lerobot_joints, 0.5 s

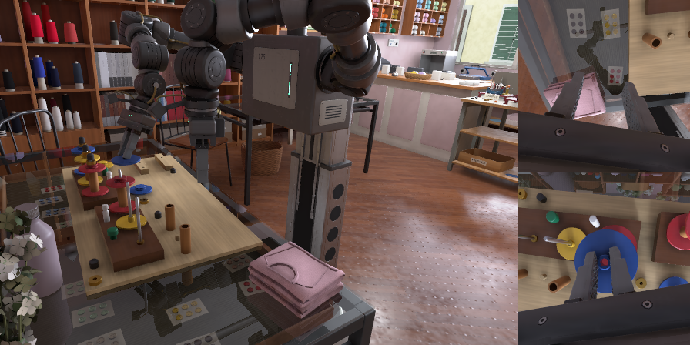R joints 105 21 -110 112 -65 -20 -14, 569 -119 219, 45 10 -89, 22 -97 0, 16. L joints 119 32 -119 103 -72 21 -47, 528 263 281, 0 -1 -100, -42 -91 1, 47. Torso joints 757. Base. Camera 855 878 548, -57 -74 -36, -80 60 4
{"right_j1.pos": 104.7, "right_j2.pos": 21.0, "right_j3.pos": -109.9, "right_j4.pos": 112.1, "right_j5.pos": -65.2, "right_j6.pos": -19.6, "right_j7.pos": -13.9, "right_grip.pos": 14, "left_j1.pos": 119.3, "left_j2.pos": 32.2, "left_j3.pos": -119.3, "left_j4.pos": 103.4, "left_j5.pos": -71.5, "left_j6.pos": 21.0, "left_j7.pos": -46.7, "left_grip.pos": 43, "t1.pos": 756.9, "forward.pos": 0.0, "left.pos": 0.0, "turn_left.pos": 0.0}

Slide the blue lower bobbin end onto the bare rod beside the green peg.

{"right_j1.pos": 103.1, "right_j2.pos": 5.0, "right_j3.pos": -107.8, "right_j4.pos": 94.3, "right_j5.pos": -62.6, "right_j6.pos": -14.1, "right_j7.pos": -21.2, "right_grip.pos": 0, "left_j1.pos": 119.5, "left_j2.pos": 32.8, "left_j3.pos": -119.6, "left_j4.pos": 103.5, "left_j5.pos": -71.8, "left_j6.pos": 21.0, "left_j7.pos": -47.4, "left_grip.pos": 43, "t1.pos": 757.5, "forward.pos": 0.0, "left.pos": 0.0, "turn_left.pos": 0.0}
